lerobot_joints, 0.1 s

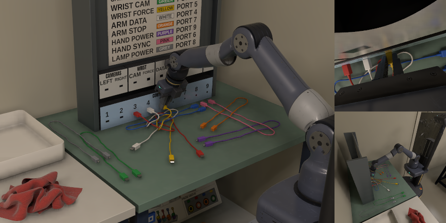R joints 0 63 47 -1 45 1, 771 4 41, 42 0 -91, -1 -100 0, 14. Torso joints 437. Base. Camera -599 1120 795, 71 -58 -40, -63 -78 2
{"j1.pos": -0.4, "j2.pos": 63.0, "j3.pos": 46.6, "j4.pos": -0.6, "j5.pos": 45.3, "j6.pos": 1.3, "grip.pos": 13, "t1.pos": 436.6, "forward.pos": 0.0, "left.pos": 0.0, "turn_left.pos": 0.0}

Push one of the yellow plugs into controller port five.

{"j1.pos": -0.5, "j2.pos": 62.7, "j3.pos": 47.5, "j4.pos": -0.7, "j5.pos": 43.9, "j6.pos": 1.4, "grip.pos": 0, "t1.pos": 436.4, "forward.pos": 0.2, "left.pos": 0.0, "turn_left.pos": 0.0}
